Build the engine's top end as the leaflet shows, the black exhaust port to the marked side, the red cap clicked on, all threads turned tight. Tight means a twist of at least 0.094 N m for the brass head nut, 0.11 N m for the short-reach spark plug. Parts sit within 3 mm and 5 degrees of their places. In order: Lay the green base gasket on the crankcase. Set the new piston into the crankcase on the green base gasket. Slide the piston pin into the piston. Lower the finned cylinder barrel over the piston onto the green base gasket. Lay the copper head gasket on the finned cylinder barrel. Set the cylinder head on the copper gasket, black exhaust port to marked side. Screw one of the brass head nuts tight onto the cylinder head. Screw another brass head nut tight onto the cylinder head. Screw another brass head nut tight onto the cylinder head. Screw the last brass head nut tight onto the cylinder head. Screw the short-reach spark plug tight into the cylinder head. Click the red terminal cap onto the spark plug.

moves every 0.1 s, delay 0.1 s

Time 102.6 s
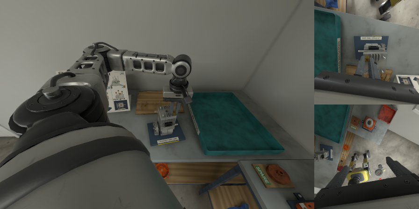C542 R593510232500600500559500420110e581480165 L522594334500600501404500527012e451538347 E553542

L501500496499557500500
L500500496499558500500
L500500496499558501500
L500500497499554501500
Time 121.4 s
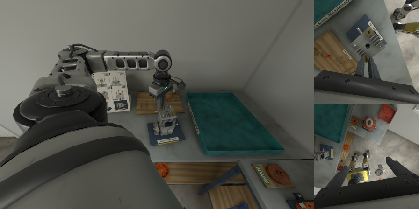C542 R593510232500600500559500420110e581480166 L507594344499600501418500442012e435539341 E553542

L502502497499554499500
L501502497499554500500
L501502497499555500500
L501502497499555500500
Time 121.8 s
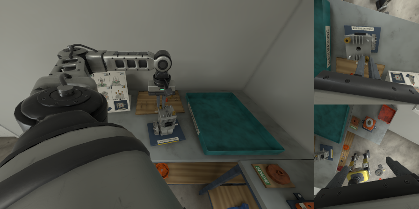C542 R593510232500600500559500420110e581480166 L507594344500600501400500510012e435539340 E553542

Re500500500 L500502497499554500500e500496500
L500502497499554500500
L500502497499554500500
L500502498499551501500
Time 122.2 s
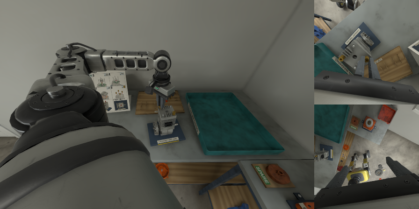C542 R593510232500600500559500420110e581480165 L507594344500600501439499579012e435538340 E553542

L500502498499532501500
hold
L500502497499502500500
hold
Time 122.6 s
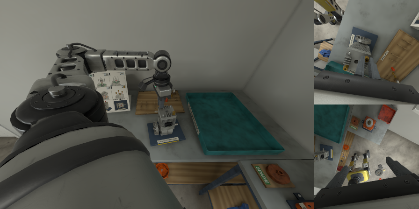C542 R593510232500600500559500420110e581480166 L507594344500600501472499596012e435538340 E553542

L500502497499501500510
L500502497499501500509
L500501499499500500500
hold
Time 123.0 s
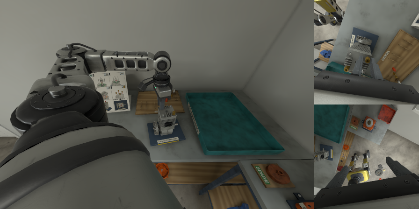C542 R593510232500600500559500420110e581480166 L507594344500600501473500596021e434538340 E553542

L500500501500496500500
L501500501500477500500
L501500501500457500500
L501501500500448500500
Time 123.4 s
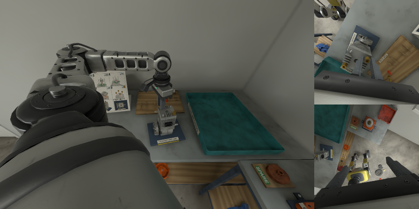C542 R593510232500600500559500420110e581480166 L507594344500600500442500582021e435538340 E553542

L500500500500446500500
L500500500500446500500
L500500500500446500500
L500500500500446500500
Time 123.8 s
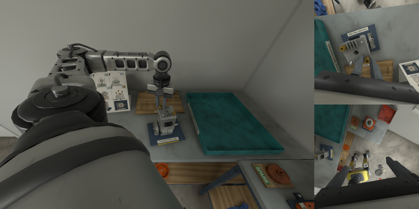C542 R593510232500600500559500420110e581480166 L507594344500600500403500523021e435538341 E553542

L500500500500446500500
L500500500500446500500
L500500500500446500500
L500500500500446500500
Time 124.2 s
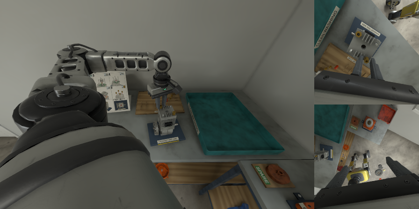C542 R593510232500600500559500420110e581480166 L507594344500600500417500445021e435538340 E553542

L500500500500446500500
L500500500500446500500
L500500500500447500500
L500500500499447500500
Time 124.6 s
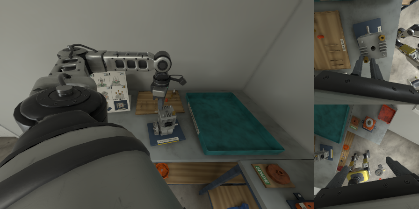C542 R593510232500600500559500420110e581480166 L507594344500600500494500400021e435539340 E553542

L500500500499446500500
L500500500500446500500
L500500500500446500500
Re500500500 L500500500500446500500e500496500
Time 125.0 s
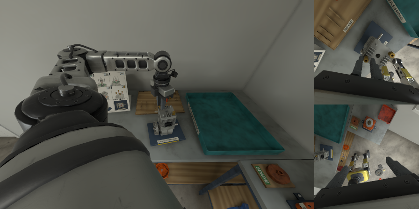C542 R593510232500600500559500420110e581480166 L507594344500600500561500421021e435539340 E553542

L500500500500446500500
L500500500500446500500
L500501500500446500500
L500500500500446500500
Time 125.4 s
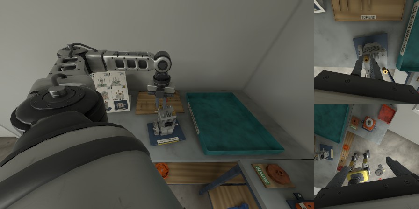C542 R593510232500600500559500420110e581480166 L507594344500600500600500491021e435538341 E553542

L500500500500447500500
L500500500500452500500
L500500500500460500479
L500500500500477500500
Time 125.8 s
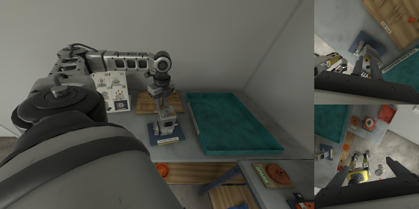C542 R593510232500600500559500420110e581480166 L507594344500600500574500567020e435538341 E553542

L500500500500492500500
hold
L500500500500505500500
L500500500500525500500
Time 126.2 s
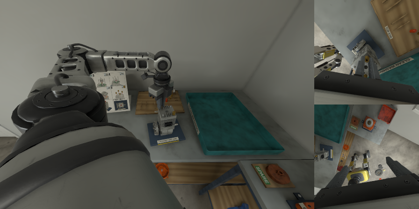C542 R593510232500600500559500420110e581480166 L507594344500600500570500571012e435538341 E553542

L500500500500546500500
L500500500500555500500
L500500500500557500500
L500500500500558500500
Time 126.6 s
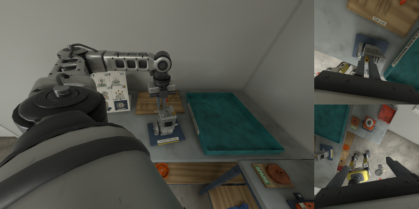C542 R593510232500600500559500420110e581480166 L507594344500600500599500511012e435538341 E553542

L501500500500558500500
L501500500500557500500
L501500500500557500500
L502500500500558500500
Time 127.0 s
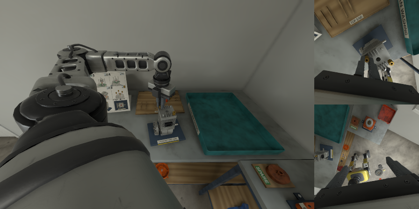C542 R593510232500600500559500420110e581480166 L507595344500600500564500424012e435538340 E553542

L502500500500558500500
L502500499499558500500
L502500499499558499500
L502500499499557499500
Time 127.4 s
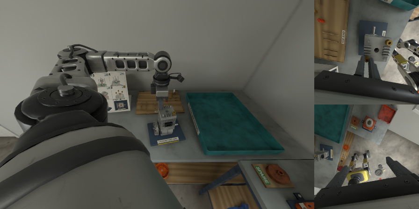C542 R593510232500600500559500420110e581480165 L507595344499600500493500400012e435539340 E553542

L502500498500557499500e501497501
L502500498500558500500
L502500498499558500500
L502500497499558500500
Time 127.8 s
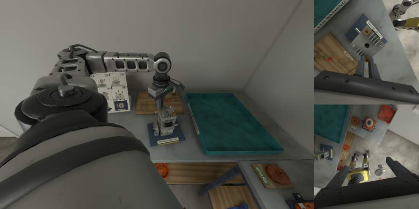C542 R593511232500600500559500420110e581481165 L507595345499600501419500441012e435539340 E553542

L502500497499558500500
L501500497499558500500
L501500497499558500500
L501500497499558500500
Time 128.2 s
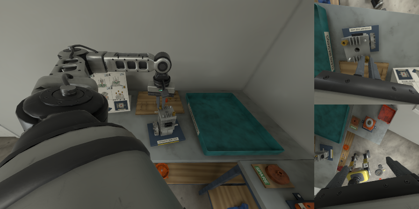C542 R593511232500600500559500420110e581481165 L507595345500600501406500535012e435539340 E553542

L500500497499557500500
L500500497499557500500
L500500497499554501500
L500500498499534501500
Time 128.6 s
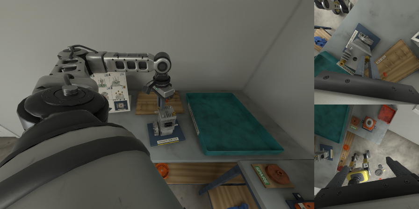C542 R593511232500600500559500420110e581481165 L507595344500600501464499593012e435539340 E553542

L500500498499512500500
hold
hold
L499500498500500500510
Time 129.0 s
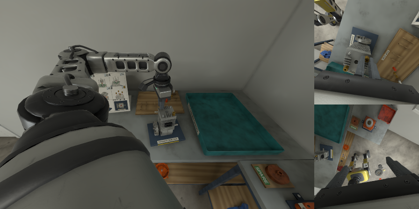C542 R593511232500600500559500420110e581481165 L507595344500600500475500597012e435539340 E553542

hold
hold
L500500500499499500500
L500500501499495500500
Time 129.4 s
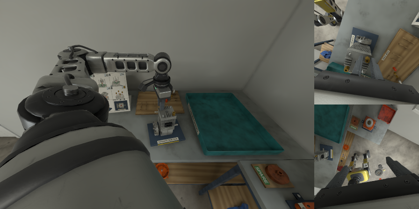C542 R593511232500600500559500420110e581481165 L507595344500600500475500597022e435539340 E553542

L500500500500477500500
L500499500500457500500
L500499500500448500500
L500500500500446500500
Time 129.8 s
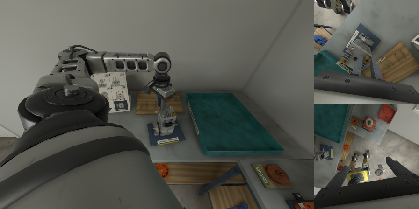C542 R593511232500600500559500420110e581481165 L507595344500600500435500576022e435539340 E553542

L500500500500446500500
L500500500500446501500
L500500500500446501500
L501500500500446500500
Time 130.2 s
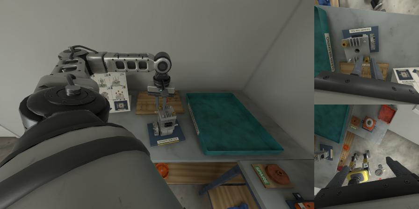C542 R593511232500600500559500420110e581481165 L507595344500600500400500494022e435540341 E553542

L500500500500446500500
L500500500500446500500
L500500500500446500500
L500500500500446500500
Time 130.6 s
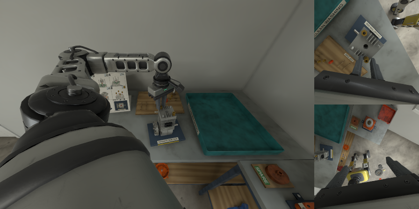C542 R593511232500600500559500420110e581481165 L507595344500600500429500430022e435540341 E553542

L500500500500446500500
L500500500500446500500
L500500500500446500500
L500500500500446500500
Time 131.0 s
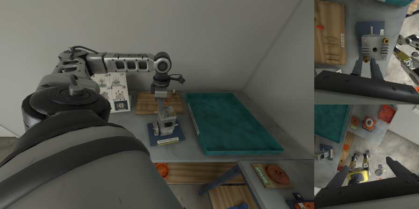C542 R593511232500600500559500420110e581481165 L507595344500600500503500400022e435540340 E553542

L500500500500446500500
L500500500500446500500
L500500500500446500500
L500500500500446500500
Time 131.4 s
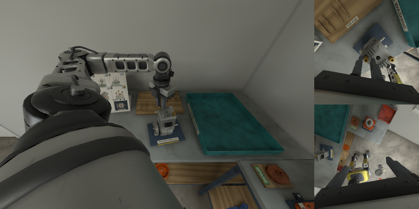C542 R593511232500600500559500420110e581481165 L507595344500600500575500434022e435540340 E553542

L500500500500447500500
L500500500500447500500e500497501
L500500500500446500500
L501500500500447500500
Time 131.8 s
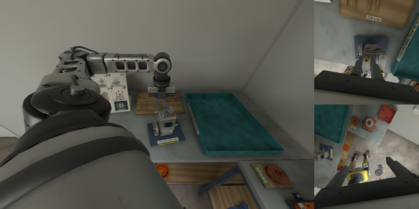C542 R593512232500600500559500420110e581481165 L507596344500600500600500510022e435540340 E553542

L500500500500452500500
L500500500500460500478
L500500499500477500500
L500500499500492500500
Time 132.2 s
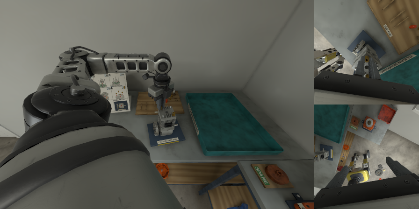C542 R593512232500600500559500420110e581481165 L507596344500600500573500569012e435540341 E553542

hold
L500500499500504500500
L500500499500525500500
L500500499500547500500
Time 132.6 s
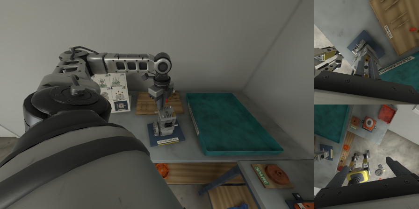C542 R593512232500600500559500420110e581481165 L507596344500600500575500566012e435540340 E553542

L500500499499556500500
L500500500499558500500
L501500500500558500500
L501500500500557500500
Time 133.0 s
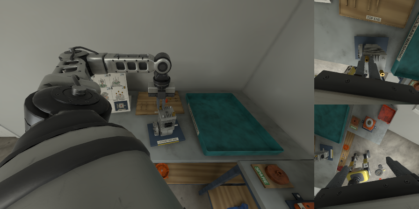C542 R593512232500600500559500420110e581481165 L507596344500600500599500488012e435540340 E553542

L501500500500557500500
L501500500500557500500
L501500499500558500500
L502500499499558500500
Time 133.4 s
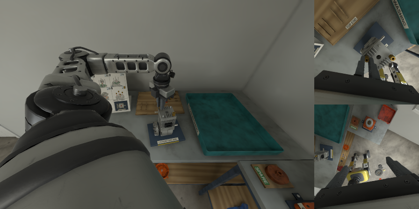C542 R593512232500600500559500420110e581481165 L507596344500600500555501416012e435540340 E553542

L502500499499557500500
L502500499499557499500
L502500499499558499500
L502500498500558499500
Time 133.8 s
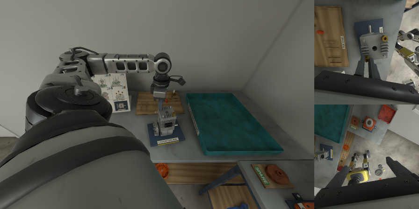C542 R593512232500600500559500420110e581481165 L507596344499600500471500404012e435541340 E553542

L502500498500557499500
Re500501500 L502500498499557500500e501497501
L502500498499558500500
L502500498499558500500
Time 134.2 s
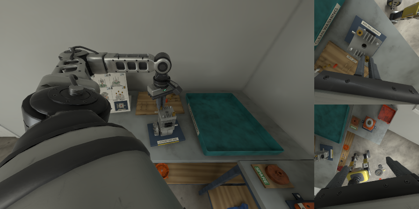C542 R593512232500600500559500420110e581481165 L507596345500600501408500460012e435540340 E553542

L501500497499558500500
L501500497499557500500
L501500497499557500500
L501500498499558500500
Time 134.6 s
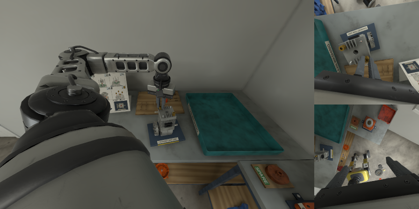C542 R593512232500600500559500420110e581481165 L507596344500600501416499554012e435540340 E553542

L500500498499558500500
L500500498499553500500
L500500498499533500500
L500500498499512500500
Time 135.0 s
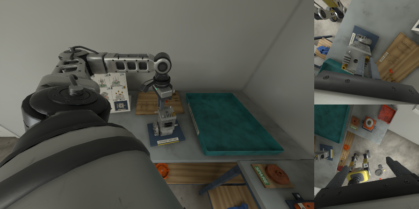C542 R593512232500600500559500420110e581481165 L507596344500600501470499595012e435540340 E553542

hold
hold
L500500498499499500510
L500500498499499500509
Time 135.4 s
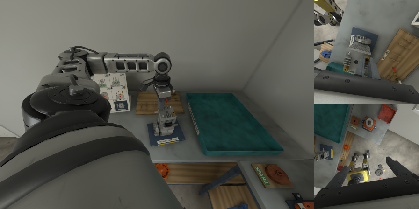C542 R593512232500600500559500420110e581481165 L507596344500600501475499597012e435540340 E553542

hold
L500500500500500500500
L500500501500496500500
L500500500500477500500
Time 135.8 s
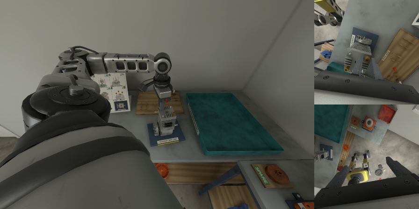C542 R593512232500600500559500420110e581481165 L507596344500600500474500596021e435540340 E553542

L500500500500457500500
L500499500500448500500
L500499500500446500500
L500500500500446500500
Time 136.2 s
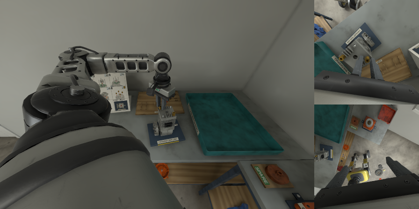C542 R593512232500600500559500420110e581481165 L507595344500600500415500553021e435540340 E553542

L499501500500446500500
L500500500500446500500
L500500500500446500500
L500500500500446500500
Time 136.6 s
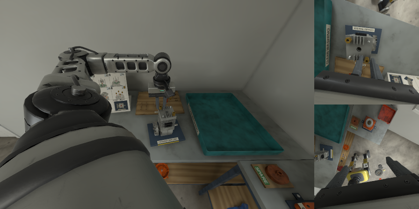C542 R593512232500600500559500420110e581481165 L507595344500600500401500484021e435540340 E553542

L500500500500446500500
L500500500500446501500
L500500500500446500500
L500500500500446500500
